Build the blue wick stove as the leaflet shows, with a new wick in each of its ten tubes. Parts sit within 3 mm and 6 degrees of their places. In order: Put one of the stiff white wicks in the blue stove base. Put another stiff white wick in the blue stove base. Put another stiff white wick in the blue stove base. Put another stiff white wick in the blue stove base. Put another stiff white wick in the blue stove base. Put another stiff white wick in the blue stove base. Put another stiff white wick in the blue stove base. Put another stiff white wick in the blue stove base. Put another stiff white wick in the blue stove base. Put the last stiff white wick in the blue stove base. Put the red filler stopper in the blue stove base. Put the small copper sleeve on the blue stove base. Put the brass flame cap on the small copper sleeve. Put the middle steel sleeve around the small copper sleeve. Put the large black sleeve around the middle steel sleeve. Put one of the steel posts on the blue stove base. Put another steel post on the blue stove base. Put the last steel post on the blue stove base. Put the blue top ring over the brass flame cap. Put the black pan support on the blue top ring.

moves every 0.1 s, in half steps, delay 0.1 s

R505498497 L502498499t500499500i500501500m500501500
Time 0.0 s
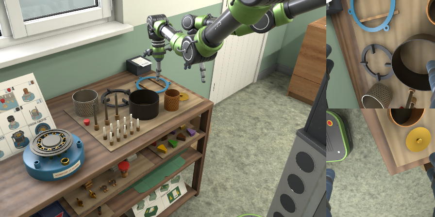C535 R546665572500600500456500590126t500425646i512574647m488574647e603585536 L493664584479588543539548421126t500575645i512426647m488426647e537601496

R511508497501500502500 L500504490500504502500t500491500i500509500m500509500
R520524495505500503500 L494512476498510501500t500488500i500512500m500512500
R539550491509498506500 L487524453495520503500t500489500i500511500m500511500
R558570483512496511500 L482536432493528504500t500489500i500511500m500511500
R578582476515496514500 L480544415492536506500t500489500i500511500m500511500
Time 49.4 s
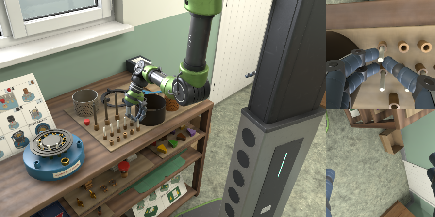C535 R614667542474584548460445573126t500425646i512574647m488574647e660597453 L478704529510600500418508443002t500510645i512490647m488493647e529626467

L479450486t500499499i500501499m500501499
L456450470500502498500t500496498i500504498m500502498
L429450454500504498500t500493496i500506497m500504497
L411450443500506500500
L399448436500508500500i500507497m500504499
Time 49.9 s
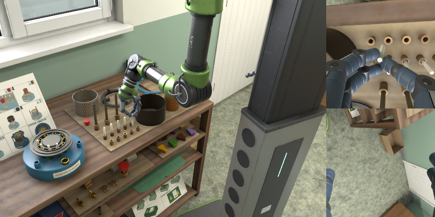C535 R614667542474584548460445573126t500425646i512574647m488574647e660597453 L470694524511599500418509444000t500508644i512490646m488497645e529626466

L395448433t500495498
L395448433500506502500
L395448433498506501500m500502499
L395448435498506501500
L393448434498506501500
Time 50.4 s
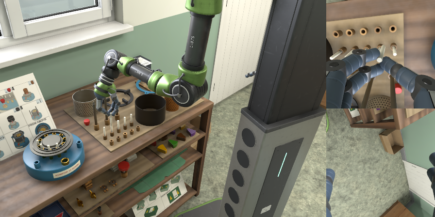C535 R614667542474584548460445573126t500425646i512574647m488574647e660597453 L448683510511599500415509448000t500508644i512490646m488498645e527626468

L393450434500504502500
L392452436
L390456438500500500500
L387464441500496500500
L382480446500494502500
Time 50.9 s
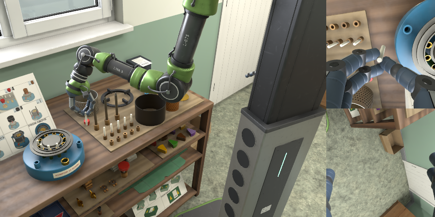C535 R614667542474584548460445573126t500425646i512574647m488574647e660597453 L422673496511599500414509449000t500508644i512490646m488498645e511624473

L379496449500492502500
L376510453498492501500
L377518457500492500500
L380522460500494502500
L389522464500494502500
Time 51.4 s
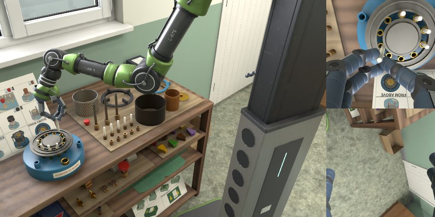C535 R614667542474584548460445573126t500425646i512574647m488574647e660597453 L399674486512599500417510445000t500508644i512490646m488498645e493618475

L414522472
L441518479500496502500
L471512491
L489504495
hold
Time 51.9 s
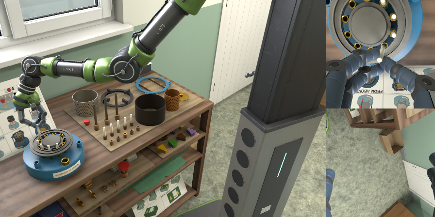C535 R614667542474584548460445573126t500425646i512574647m488574647e660597453 L383679481511599500419509442000t500508644i512490646m488498645e476608476

hold
Li500508496
hold
hold
hold
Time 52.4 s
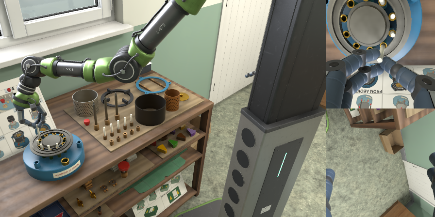C535 R614667542474584548460445573126t500425646i512574647m488574647e660597453 L383679481511599500419509442000t500508644i512491646m488498645e476608476

L504496501
hold
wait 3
L500498500
L498500500
L498504501
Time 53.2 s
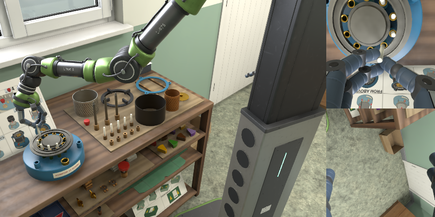C535 R614667542474584548460445573126t500425646i512574647m488574647e660597453 L383679481511599500419509442000t500508644i512491646m488498645e476608476

L500510500
L502512500
L502512499
L502512499
L502514499
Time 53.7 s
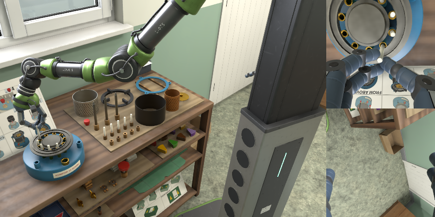C535 R614667542474584548460445573126t500425646i512574647m488574647e660597453 L383681482511599500419509442000t500508644i512491646m488498645e474607476

L502512500
L502512500
L502512500
L502512500
L504512501
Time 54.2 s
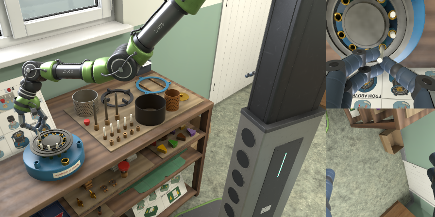C535 R614667542474584548460445573126t500425646i512574647m488574647e660597453 L383684482511599500419509442000t500508644i512491646m488498645e474607476

L504512501
L502512500
L502512499
L502512499
L502512499
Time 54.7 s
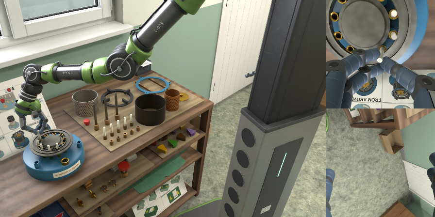C535 R614667542474584548460445573126t500425646i512574647m488574647e660597453 L383687482511599500419509442000t500508644i512491646m488498645e473606476

L502512499
L502512500
L502514499
L502514500
L502512500
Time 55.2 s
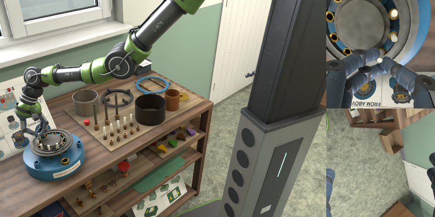C535 R614667542474584548460445573126t500425646i512574647m488574647e660597453 L383691482511599500419509442000t500508644i512491646m488498645e471605477

hold
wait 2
L502498499
hold
hold
Lt500498499i500505498
